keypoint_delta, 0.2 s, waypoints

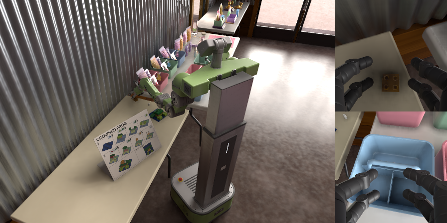R 312 1053 1942, -63 76 12, 19 0 98, 36, tips 18 -26 147, 18 26 147, -18 26 147, -18 -26 147. L -287 1223 1854, -47 77 43, 68 0 74, 55, tips 18 36 147, 18 -35 147, -18 -36 147, -18 35 147. Base. Camera 1279, 0 60 80, 100 -1 0

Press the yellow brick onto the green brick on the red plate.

R500500500499500496501500505t500500500i500500500m500500500r500500500 L500511500494501494505501507t500495500i500504500m500504500r500496500 B500500500
